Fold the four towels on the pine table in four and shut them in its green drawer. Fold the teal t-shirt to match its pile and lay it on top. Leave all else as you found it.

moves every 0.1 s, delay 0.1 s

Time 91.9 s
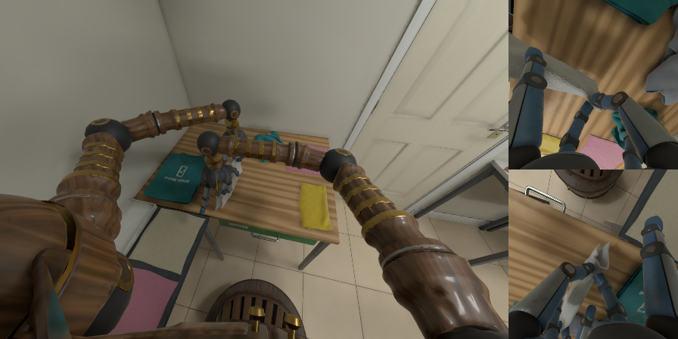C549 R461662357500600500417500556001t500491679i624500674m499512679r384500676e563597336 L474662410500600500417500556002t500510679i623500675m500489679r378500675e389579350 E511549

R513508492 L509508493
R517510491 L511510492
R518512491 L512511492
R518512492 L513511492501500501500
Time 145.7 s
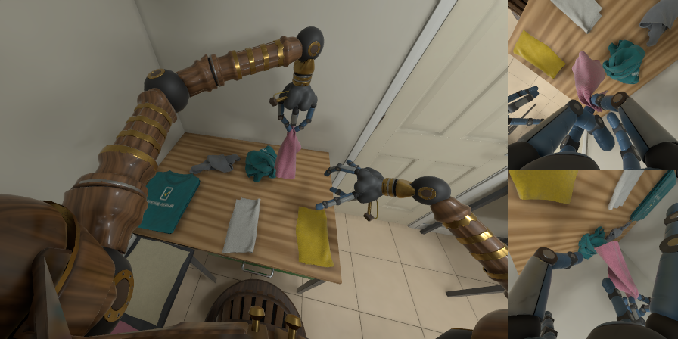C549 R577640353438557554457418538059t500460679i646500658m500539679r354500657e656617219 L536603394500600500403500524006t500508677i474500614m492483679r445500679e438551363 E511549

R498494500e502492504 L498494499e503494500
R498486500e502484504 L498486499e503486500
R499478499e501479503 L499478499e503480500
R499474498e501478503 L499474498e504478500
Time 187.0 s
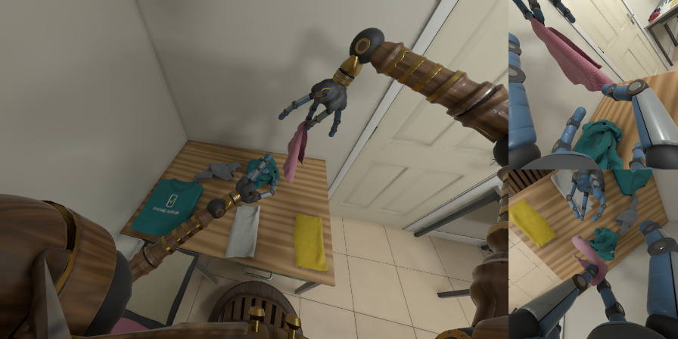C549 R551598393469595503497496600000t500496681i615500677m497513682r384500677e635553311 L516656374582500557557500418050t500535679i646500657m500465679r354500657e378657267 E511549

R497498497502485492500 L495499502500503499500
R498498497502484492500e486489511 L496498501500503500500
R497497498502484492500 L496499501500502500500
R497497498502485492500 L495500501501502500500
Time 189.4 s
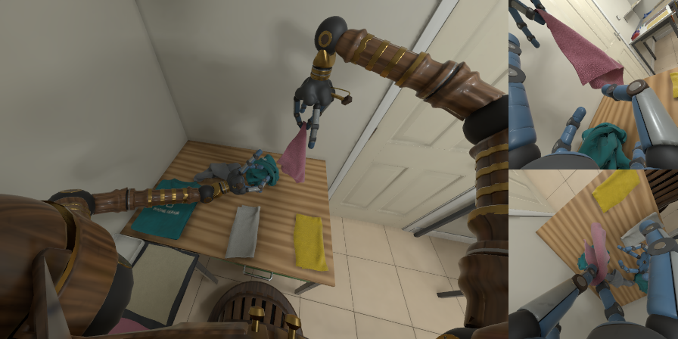C549 R549597391500600500400500499000t500497681i615500677m494513682r384500677e622547319 L508657380592496539539500408050t500535679i646500657m500465679r354500657e359612313 E511549

R501498499500482500500 L499500502500502500500
R500499498500483500500m506461472 L498499502500502500500
R500499498500483500500e498500501 L499499502501502499500
R501499498500483500500 L500499501501502499500
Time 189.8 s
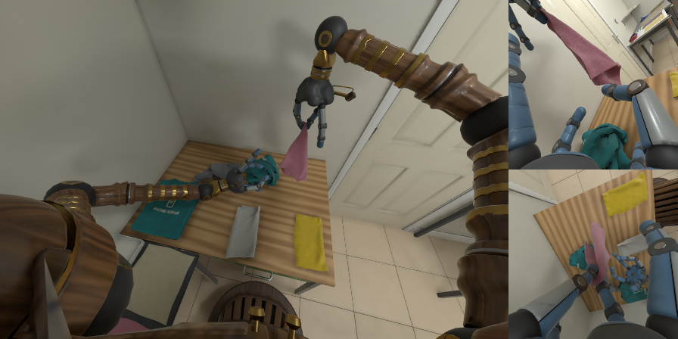C549 R549597391500600500404500472000t500497681i615500677m494513682r384500677e622548320 L507657382593495537537500407050t500535679i646500657m500465679r354500657e360609317 E511549

R501499498500483500500 L500499501
R501499498500482500500e499496500 L501499501500501499500
R501499498500482500500e499487498 L502499501501502499500
R501498499501483500500 L502500501501502499500
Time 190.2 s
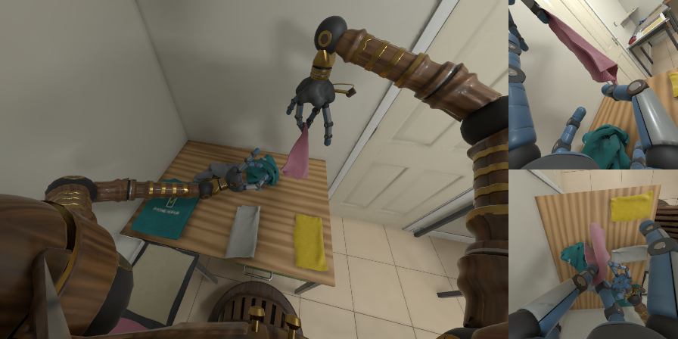C549 R549597391501600500415500447000t500497681i615500677m494512681r384500677e622545319 L508657383594494534534499406050t500535679i646500657m500465679r354500657e362606320 E511549

R501500498500483501500e499501501 L502500501500502499500
R501499499500483501500 L502499501
R501499499500483500500 L503499501501501499500
R501499498500483500500 L503499501501502499500
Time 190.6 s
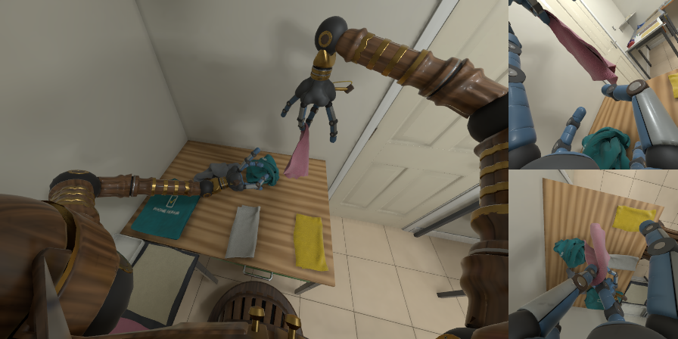C549 R549597392500600500432500427000t500497681i615500677m493512681r384500677e622545319 L508657384594492532532500405050t500535679i646500657m500465679r354500657e363605322 E511549

R501499498500483500500e498503502 L502500501500502499500
R501500498500482500500 L502499501500501499500
R501500498500482500500 L502499500501501499500
R501499498500483500500 L502499501501502499500
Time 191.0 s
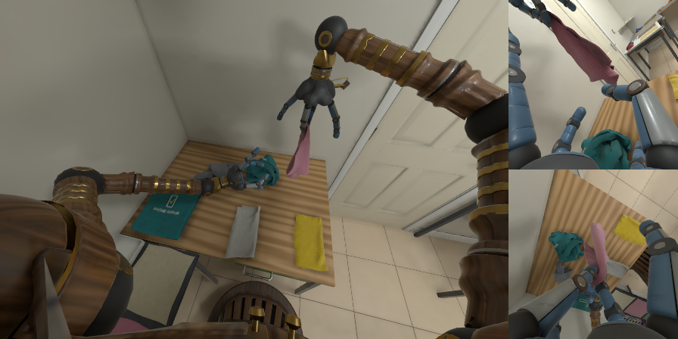C549 R549597391500600500455500411000t500497681i615500677m493512681r384500677e622547319 L509657384595490530530500405050t500535679i646500657m500465679r354500657e365604325 E511549

R500498499500483500500e498501501 L502499501
R500499499501483500500 L502499501500501499500
R501499498501483500500 L502499501500502499500
R501499498500483500500 L503499501501502499500
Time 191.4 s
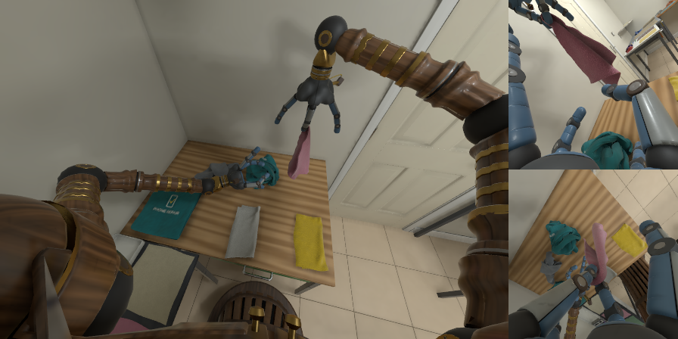C549 R549597391500600500480500402000t500497681i615500677m493512681r384500677e623547319 L509657385596489527527499404050t500535679i646500657m500465679r354500657e367603328 E511549

R501499499500483500500 L503500501501501499500
R501499499500482500500e497500502 L502500501500501499500
R501499498500483500500 L502499501500502499500
R501499498500487500500
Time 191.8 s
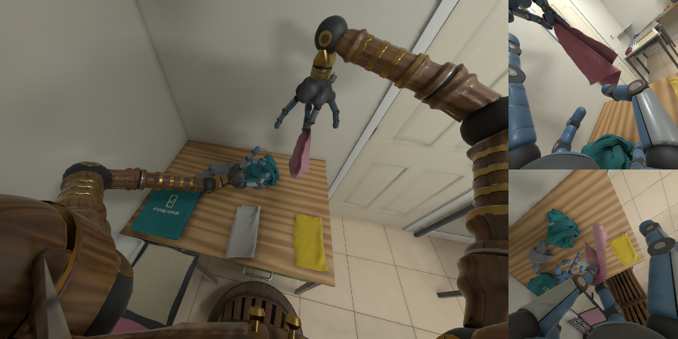C549 R549597391500600500507500400000t500497680i615500677m492512681r384500677e622547319 L510656386596487525525500403050t500535679i646500657m500465679r354500657e369602330 E511549

R501499498500490500500 L501499500501501499500
L501499499
hold
R500500498500500500500
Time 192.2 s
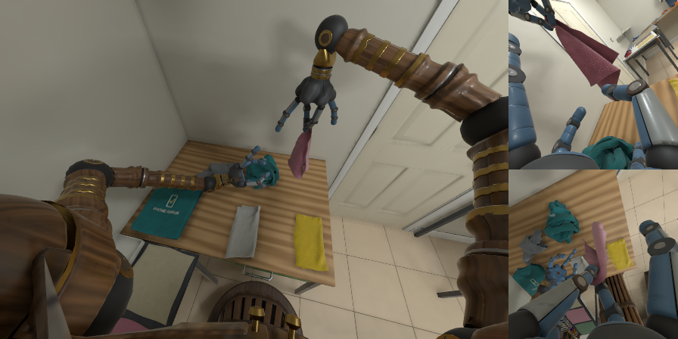C549 R549597391500600500519500402000t500497680i615500677m492512681r384500677e622548319 L510656386596486523523500403050t500535679i646500657m500465679r354500657e370602330 E511549

hold
hold
hold
hold
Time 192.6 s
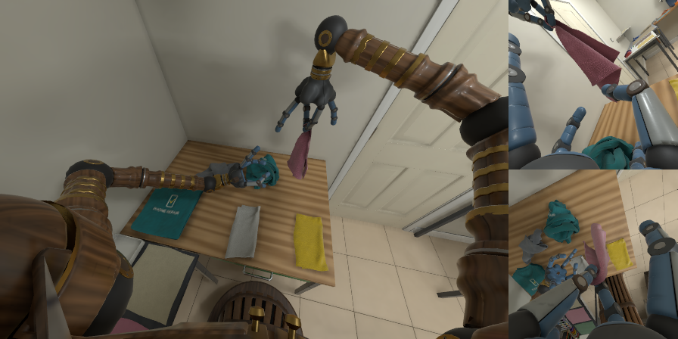C549 R549597391500600500519500402000t500497680i615500677m492512681r384500677e622548320 L511656386596486523524500403050t500535679i646500657m500465679r354500657e370603330 E511549

hold
hold
R502499498 L501499499
hold
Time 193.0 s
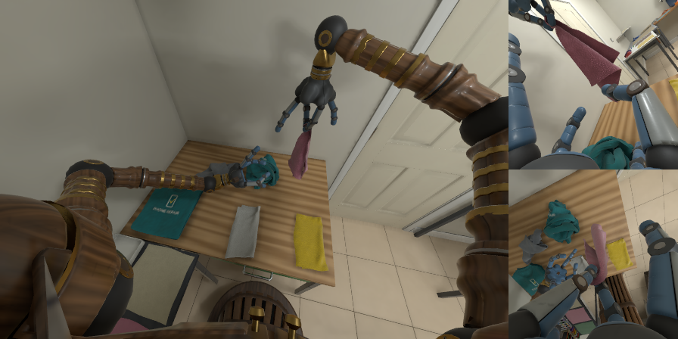C549 R549597391500600500519500402000t500497680i615500677m492512681r384500677e622548319 L511656386596486523524500403050t500535679i646500657m500465679r354500657e370603330 E511549

hold
hold
hold
hold
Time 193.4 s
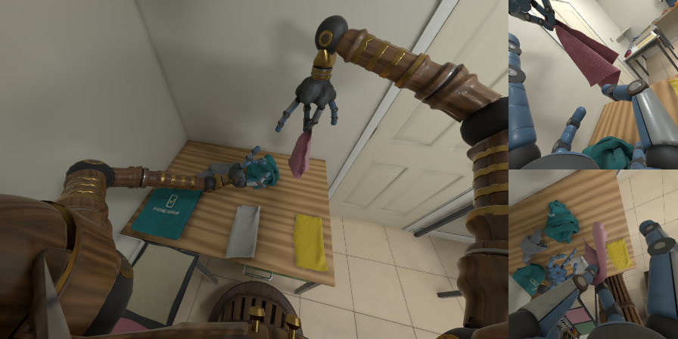C549 R550597391500600500519500402000t500497680i615500677m492512681r384500677e622548319 L511656386596486523524500403050t500535679i646500657m500465679r354500657e370603330 E511549

hold
hold
hold
hold
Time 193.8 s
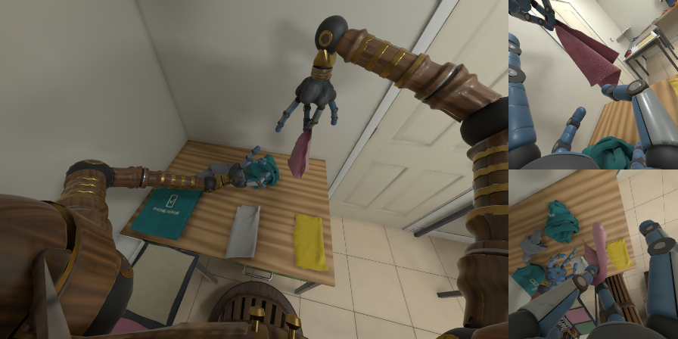C549 R550597391500600500519500402000t500497680i615500677m492512681r384500677e622548319 L511656386596486523524500403050t500535679i646500657m500465679r354500657e370603330 E511549

hold
hold
hold
hold
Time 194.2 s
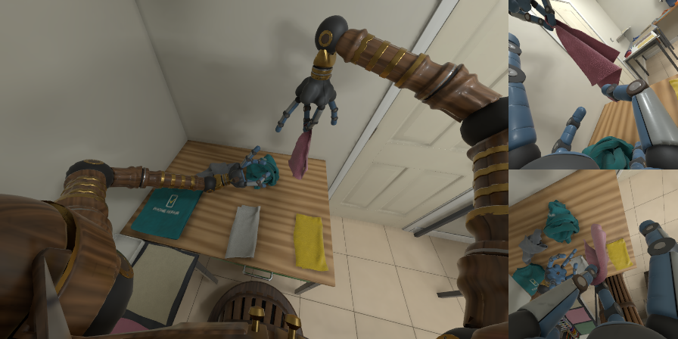C549 R550597391500600500519500402000t500497680i615500677m492512681r384500677e622548319 L511656386596486523524500403050t500535679i646500657m500465679r354500657e370603330 E511549

hold
hold
hold
hold
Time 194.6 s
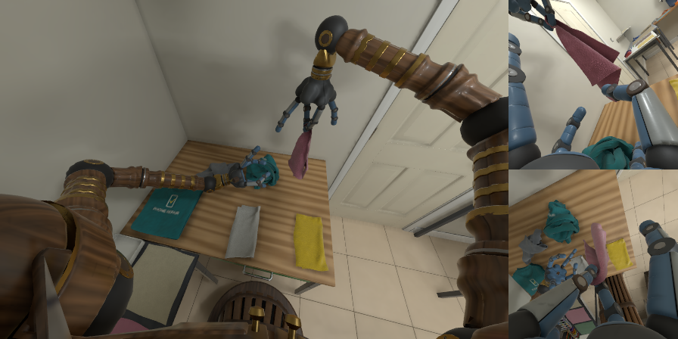C549 R550597391500600500519500402000t500497680i615500677m492512681r384500677e622548319 L511656386596486523524500403050t500535679i646500657m500465679r354500657e370603330 E511549

hold
hold
hold
hold
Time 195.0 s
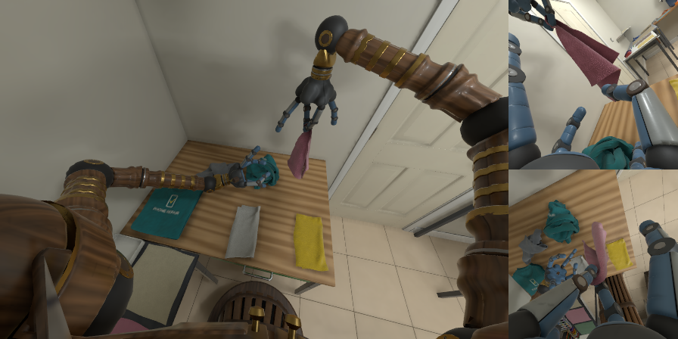C549 R550597391500600500519500402000t500497680i615500677m492512681r384500677e622548319 L511656386596486523524500403050t500535679i646500657m500465679r354500657e370603330 E511549

hold
hold
hold
hold
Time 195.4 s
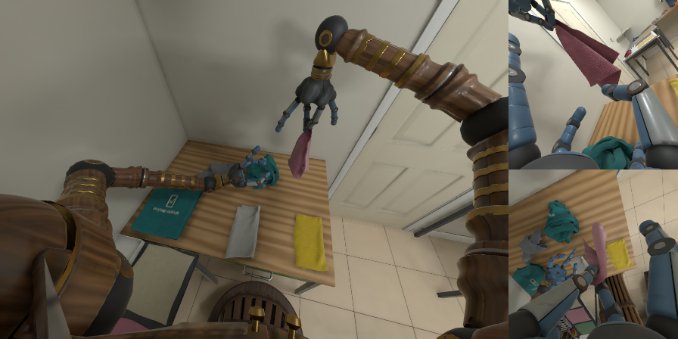C549 R550597391500600500519500402000t500497680i615500677m492512681r384500677e622548319 L511656386596486523524500403050t500535679i646500657m500465679r354500657e370603330 E511549

hold
hold
hold
hold
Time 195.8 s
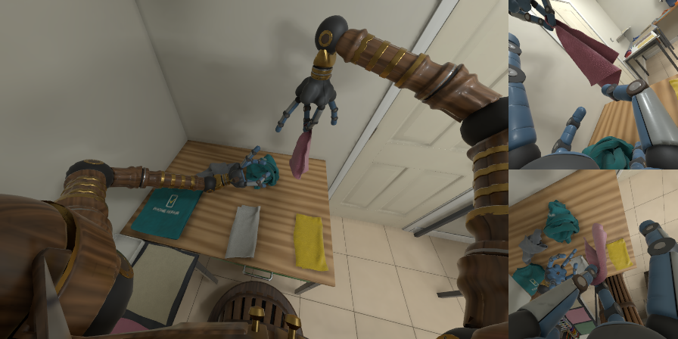C549 R550597391500600500519500402000t500497680i615500677m492512681r384500677e622548319 L511656386596486523524500403050t500535679i646500657m500465679r354500657e370603330 E511549

hold
hold
hold
hold
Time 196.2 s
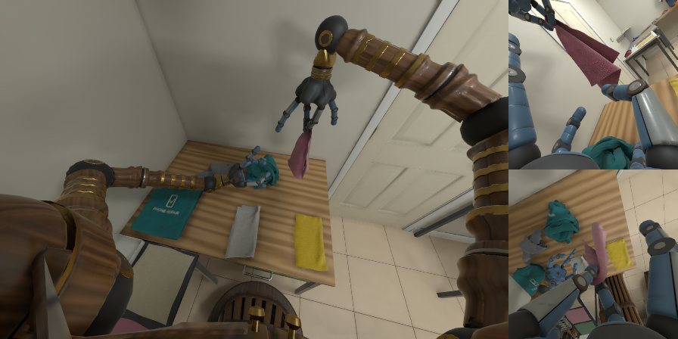C549 R550597391500600500519500402000t500497680i615500677m492512681r384500677e622548319 L511656386596486523524500403050t500535679i646500657m500465679r354500657e370603330 E511549

hold
hold
hold
hold
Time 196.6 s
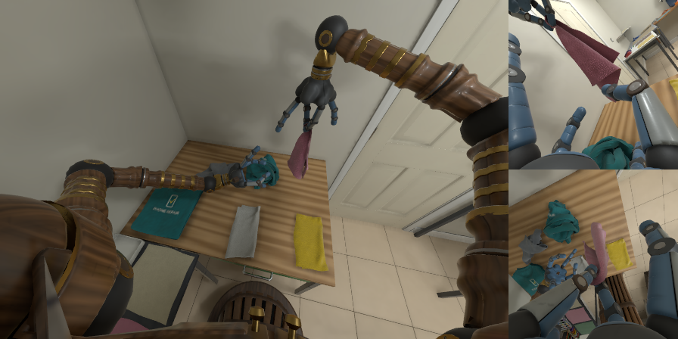C549 R550597391500600500519500402000t500497680i615500677m492512681r384500677e622548319 L511656386596486523524500403050t500535679i646500657m500465679r354500657e370603330 E511549

hold
hold
hold
hold
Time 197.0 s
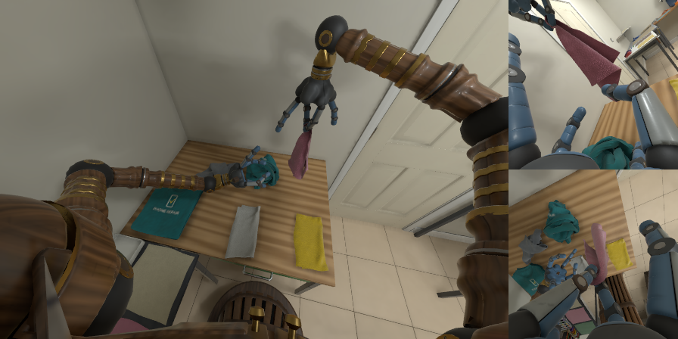C549 R550597391500600500519500402000t500497680i615500677m492512681r384500677e622548319 L511656386596486523524500403050t500535679i646500657m500465679r354500657e370603330 E511549

hold
hold
hold
hold
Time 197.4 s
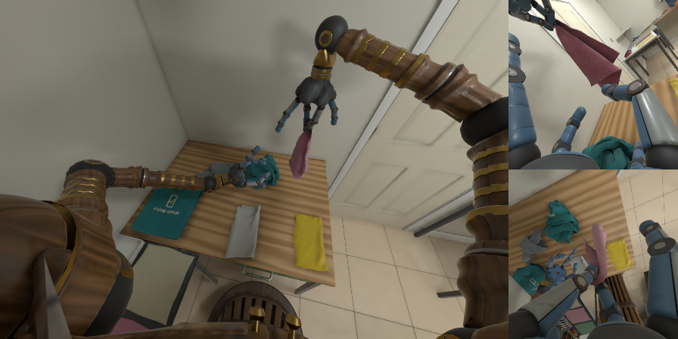C549 R550597391500600500519500402000t500497680i615500677m492512681r384500677e622548319 L511656386596486523524500403050t500535679i646500657m500465679r354500657e370603330 E511549

hold
hold
hold
hold
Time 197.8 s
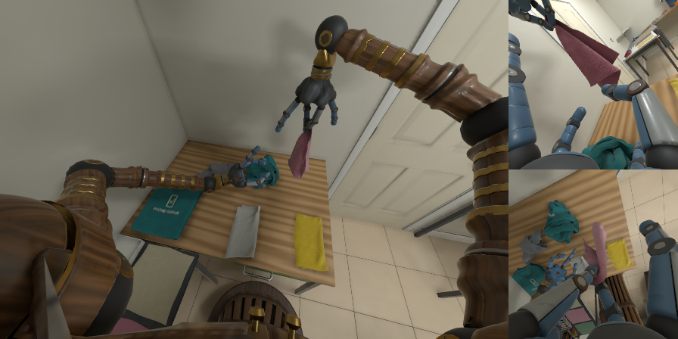C549 R550597391500600500519500402000t500497680i615500677m492512681r384500677e622548319 L511656386596486523524500403050t500535679i646500657m500465679r354500657e370603330 E511549

hold
R499499497500497500500 L498500500500502500500
R496499496500494500500t500523486m508466477 L494500502500505499500
R493499494500491500500t500520488m508469480 L490499505500509498500
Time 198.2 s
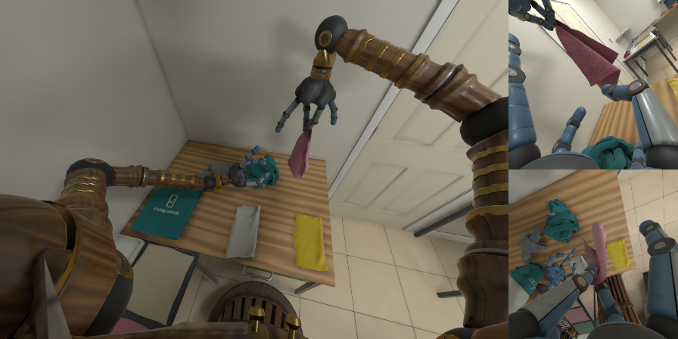C549 R549597391500600500523500403000t500497681i615500677m492512681r384500677e622548320 L509657387597485520520500402050t500535679i646500657m500465679r354500657e371600332 E511549

R491500493500489500500t500518489m508472482 L487499506500512498500e517488519
R490500493500488500500t500517491m508473484 L487499507501513497500e516497513
R489499492500488501500t500516491m508475485 L487499506501513497500e516504510
R489498492500488501500 L489499504500513498500e517506510
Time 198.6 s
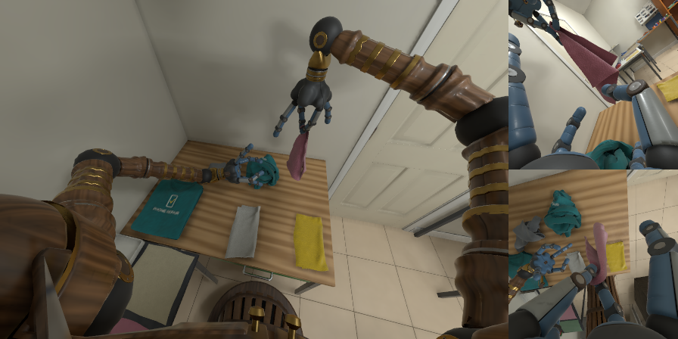C549 R544597388500600500540500408000t500497681i615500677m492512681r384500677e621549321 L503657389598481502502500400050t500535679i646500657m500465679r354500657e377598338 E511549

R490499492500488500500t500515492m508476486 L493498503500513498500e518511508
R491499492500488500500m508477486 L499498501500512497500e521516508
R491499492500488500500 L504499498500511496500
R490499492500488500500t500515492m508477487 L510498496500512496500e528518510
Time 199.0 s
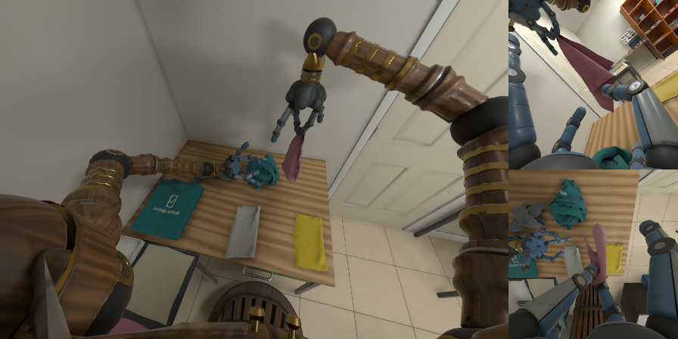C549 R539597385500600500556500417000t500496681i615500677m492512681r384500677e619550322 L502656390596477484483500401050t500535679i646500657m500465679r354500657e384602341 E511549

R489499493500488501500e493500504 L514497494499512496500e529521508
R489499492500487501500t500514492m508478487 L516497493499511496500
R490499492500488500500 L516497493499511496500
R492499493500490500500 L513498494499509496500
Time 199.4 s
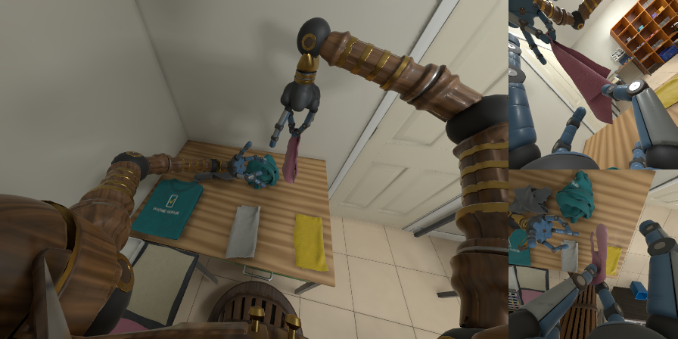C549 R534597383500600500571500429000t500496681i615500677m492512681r384500677e617550323 L507655387590472467466500406050t500535679i646500657m500465679r354500657e396608345 E511549

R495499495500493500500 L510498495499506497500
R498499497500496500500 L505498496500503499500
R499499498
Rt500514493
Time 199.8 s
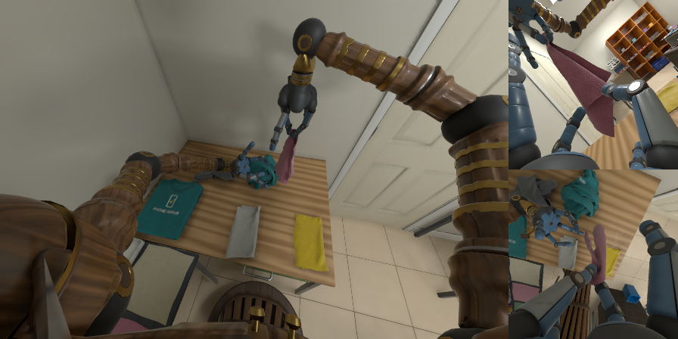C549 R532597382500600500576500435000t500496681i615500677m492512681r384500677e616550324 L510655386587469462460500408050t500535679i646500657m500465679r354500657e401609346 E511549

hold
L501499499
hold
hold
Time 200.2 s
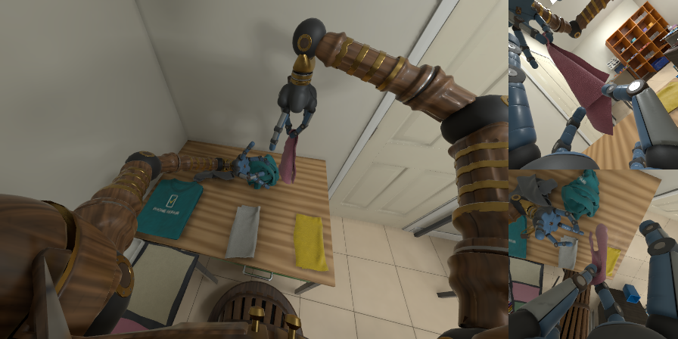C549 R532597382500600500575500434000t500496681i615500677m492512681r384500677e616550324 L510655386587469462460500408050t500535679i646500657m500465679r354500657e401609346 E511549

hold
hold
hold
hold
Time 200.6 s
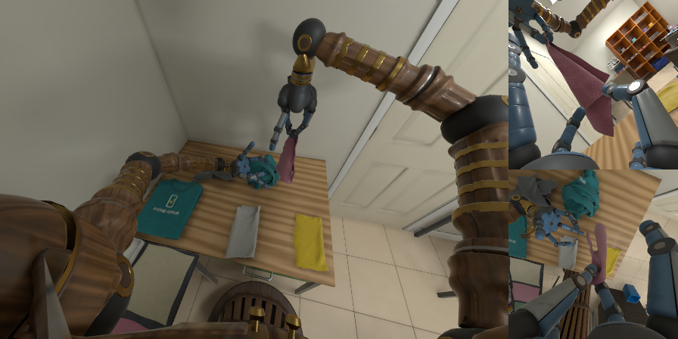C549 R532597382500600500575500434000t500496681i615500677m492512681r384500677e616550324 L510655386587469463461500408050t500535679i646500657m500465679r354500657e401609346 E511549

hold
hold
hold
hold
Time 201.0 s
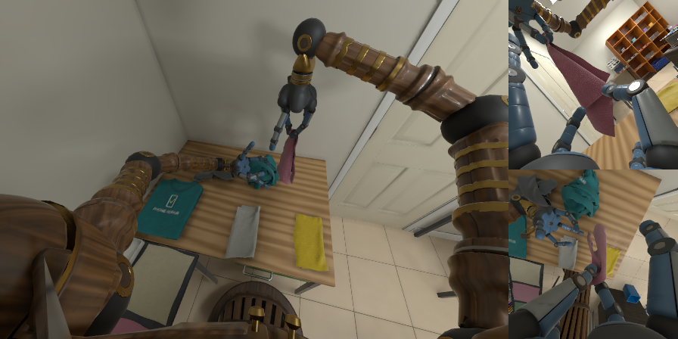C549 R532597382500600500575500434000t500496681i615500677m492512681r384500677e616550324 L510655386587469463461500408050t500535679i646500657m500465679r354500657e401609346 E511549

hold
hold
hold
hold
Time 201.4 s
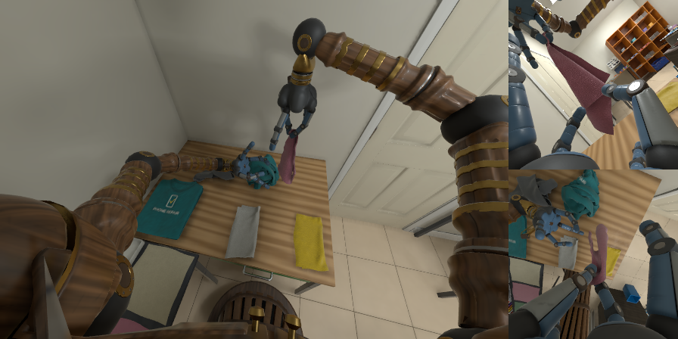C549 R532597382500600500575500434000t500496681i615500677m492512681r384500677e616550324 L510655386587469463461500408050t500535679i646500657m500465679r354500657e401609346 E511549

hold
hold
hold
hold
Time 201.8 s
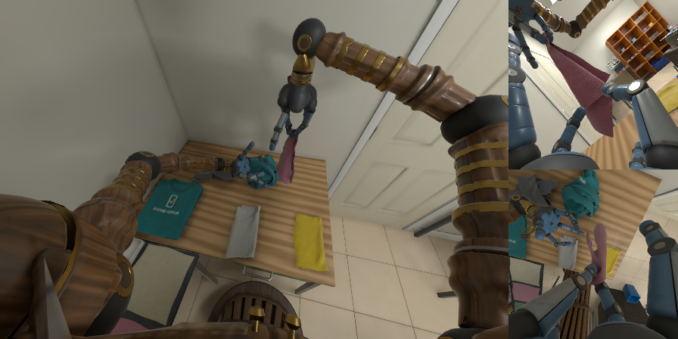C549 R532597382500600500575500434000t500496681i615500677m492512681r384500677e616550324 L510655386587469463461500408050t500535679i646500657m500465679r354500657e401609346 E511549

hold
hold
hold
hold
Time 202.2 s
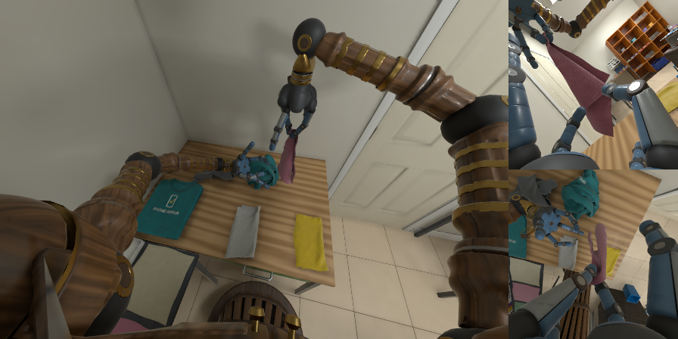C549 R532597382500600500575500434000t500496681i615500677m492512681r384500677e616550324 L510655386587469463461500408050t500535679i646500657m500465679r354500657e401609346 E511549

hold
hold
hold
hold
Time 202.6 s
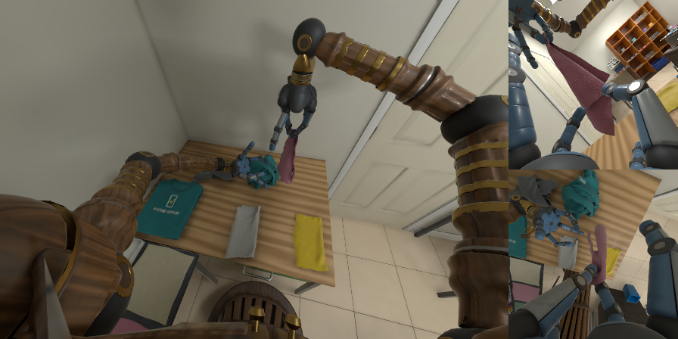C549 R532597382500600500575500434000t500496681i615500677m492512681r384500677e616550324 L510655386587469463461500408050t500535679i646500657m500465679r354500657e401609346 E511549

hold
hold
hold
hold
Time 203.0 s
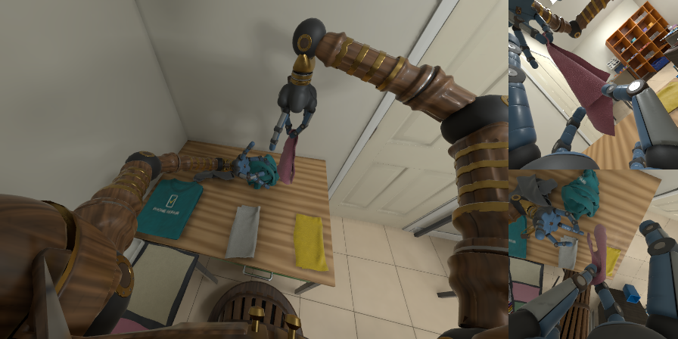C549 R532597382500600500575500434000t500496681i615500677m492512681r384500677e616550324 L510655386587469463461500408050t500535679i646500657m500465679r354500657e401609346 E511549

hold
hold
hold
hold
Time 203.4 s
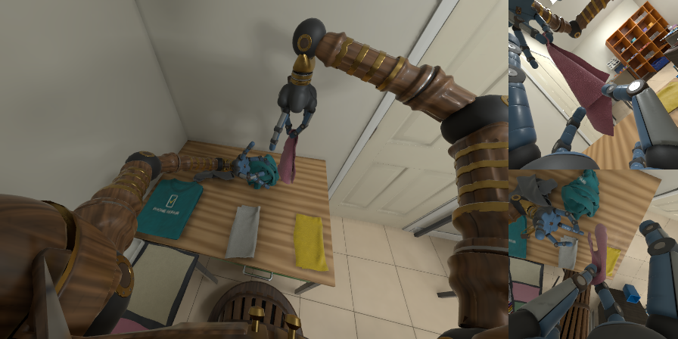C549 R532597382500600500575500434000t500496681i615500677m492512681r384500677e616550324 L510655386587469463461500408050t500535679i646500657m500465679r354500657e401609346 E511549

hold
hold
hold
hold
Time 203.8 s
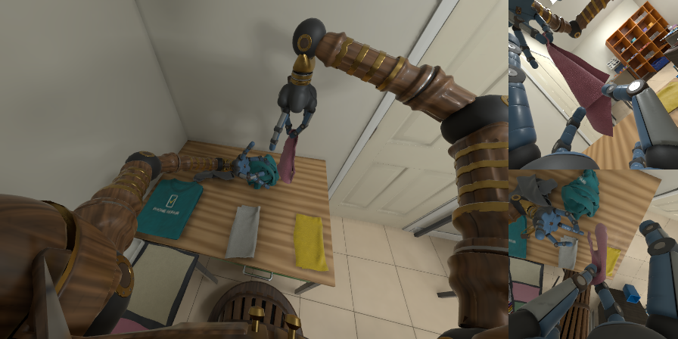C549 R532597382500600500575500434000t500496681i615500677m492512681r384500677e616550324 L510655386587469463461500408050t500535679i646500657m500465679r354500657e401609346 E511549

hold
hold
hold
hold
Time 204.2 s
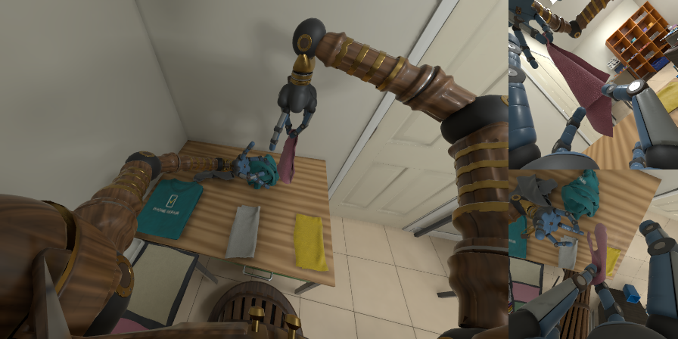C549 R532597382500600500575500434000t500496681i615500677m492512681r384500677e616550324 L510655386587469463461500408050t500535679i646500657m500465679r354500657e401609346 E511549

hold
L502498501500501500500t500498500m500503500
L504498504500503500500t500495500m500506500
L507498507501505501500t500495500
L509498509501506501500t500495500m500506500
